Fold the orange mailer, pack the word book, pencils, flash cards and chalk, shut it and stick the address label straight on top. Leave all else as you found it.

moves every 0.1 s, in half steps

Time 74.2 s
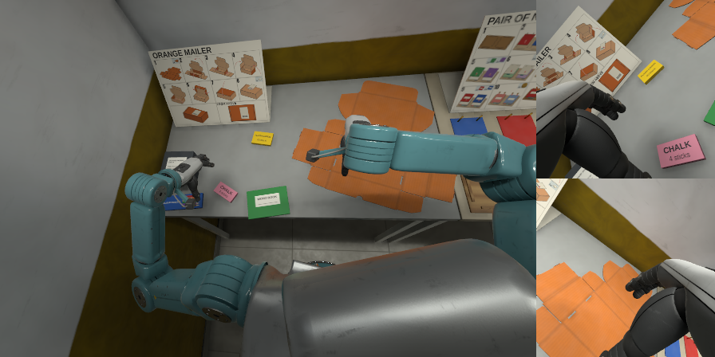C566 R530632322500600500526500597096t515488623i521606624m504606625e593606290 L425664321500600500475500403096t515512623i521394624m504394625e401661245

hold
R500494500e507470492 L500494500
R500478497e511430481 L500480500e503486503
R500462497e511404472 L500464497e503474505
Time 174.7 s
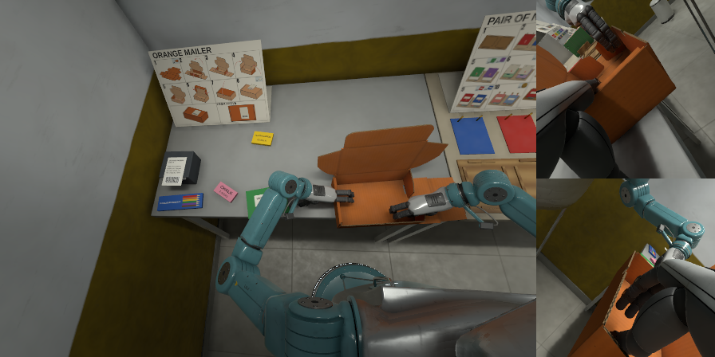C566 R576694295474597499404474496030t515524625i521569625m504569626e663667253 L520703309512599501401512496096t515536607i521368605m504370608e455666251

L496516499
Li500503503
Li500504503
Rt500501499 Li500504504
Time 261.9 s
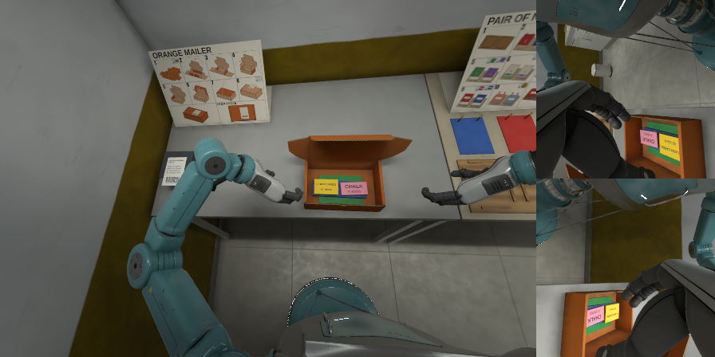C566 R585650303477585548417509445066t515507624i521587625m504587625e647641246 L489648308531585543427492568067t515494624i521412626m504412625e417632259

hold
hold
hold
hold
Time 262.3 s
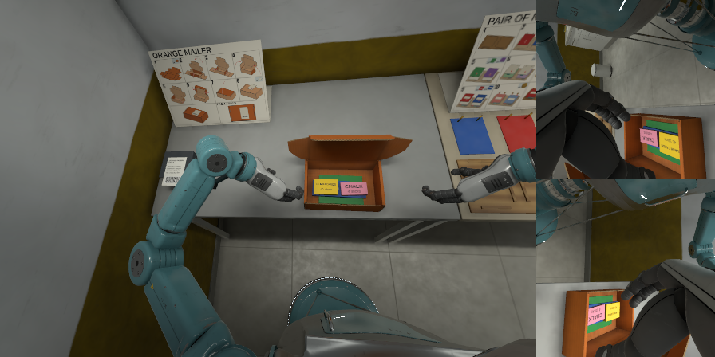C566 R586650304477585548417509445066t515507624i521587625m504587625e647641246 L489649309531585543427492568067t515494624i521412626m504412625e417632260

hold
hold
hold
R470492532 L513496537
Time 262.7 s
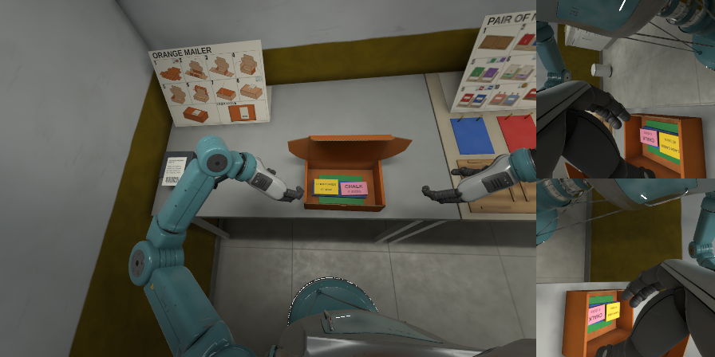C566 R586650304477585548417509445066t515507624i521587625m504587625e647641246 L489649309531585543427492568067t515494624i521412626m504412625e417632260

R439486564 L528492575502500501500
R428488583 L536494592
R432492584501502498500 L539496589502500501500
R441500587 L543502585
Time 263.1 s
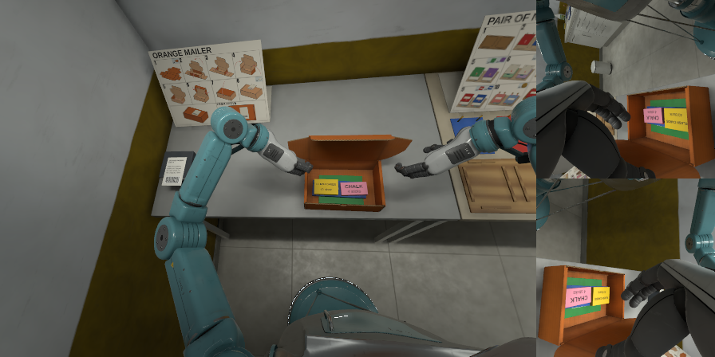C566 R571648322478585548417509445066t515507624i521587625m504587625e633638262 L497647328530585543428491569067t515494624i521412626m504412625e430631272

R454508587 L545508579
R474508557 L531510550
R490502521
R499498502
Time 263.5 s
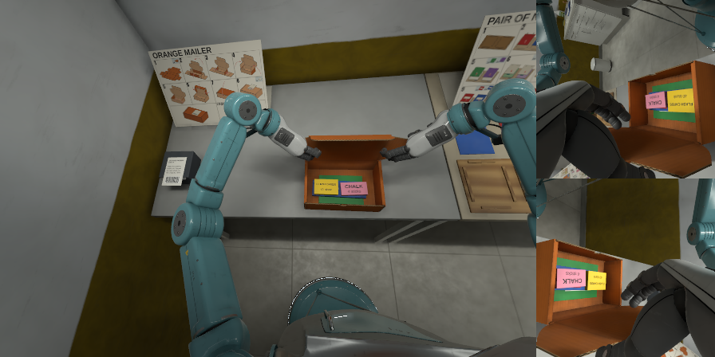C566 R566649331478585548417509445066t515507624i521587625m504587625e624635269 L502649337530585543428491568067t515494624i521412626m504412625e441629278

hold
R502502501
hold
hold
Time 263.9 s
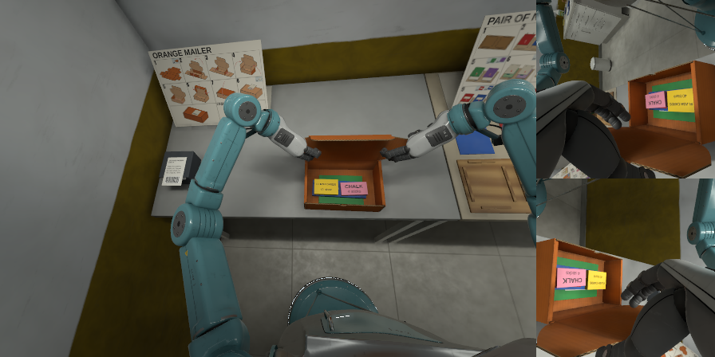C566 R566649331478585548417510445066t515507624i521587625m504587625e624635269 L502649337530585544427491568067t515494624i521412626m504412625e440629278

L500498503
R502500501
hold
hold
hold
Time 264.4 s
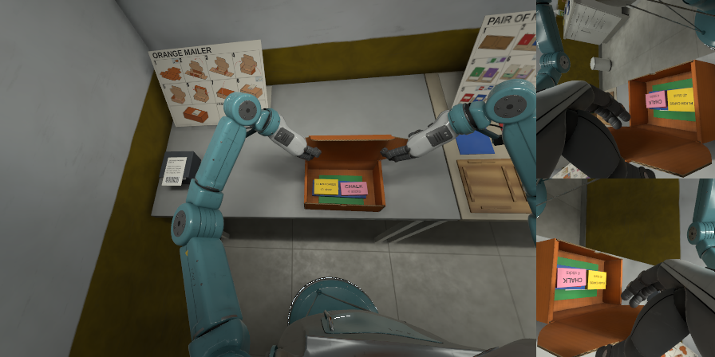C566 R566649331478585548417510445066t515507624i521587625m504587625e624635269 L502649337530585544427491568067t515494624i521412626m504412625e441628278

R502524523 L500524521
R503546542 L503548542
R504558541 L504560541
R502552525t500503500i500497500m500497500 L503552524500498500500t500496500i500502500m500503500
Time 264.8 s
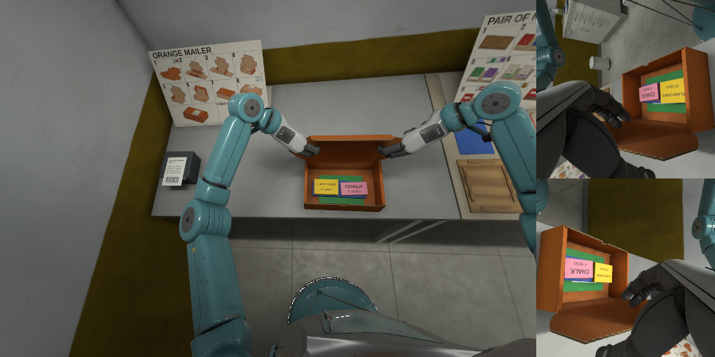C566 R567657338478585548417509445066t515507624i521587625m504587625e621636270 L503657343530585543427491568067t515494624i521412626m504412625e446630280

R499532507504512501500t500505500m500499500 L502530507506488500500i500501500m500501500
R496512499509524502500t500511500i500493500m500497500 L501510498510476498500t501490500i500505500m500503500e465520480
R497502495510530501500t500503500i500497500m500496500 L501502493510468498500t500496500m500504500
R498500490510534501500t500505500i500496500m500497500 L502502489510466498500i500505500m500505500
